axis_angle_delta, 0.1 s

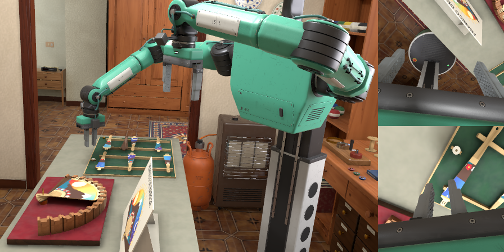R 422 -652 108, 1 -1 -100, -100 -4 -1, 23. L 498 -8 460, 0 0 -100, 0 -100 0, 110. Base. Camera 1213 806 672, -65 -70 -27, -74 66 7

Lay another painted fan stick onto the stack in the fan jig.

right position: -4.3 -4.4 0.0; rotation: 0.03 0.01 -1.00 7.0
left position: 0.0 0.0 0.0
base: 0.0 0.0 0.0
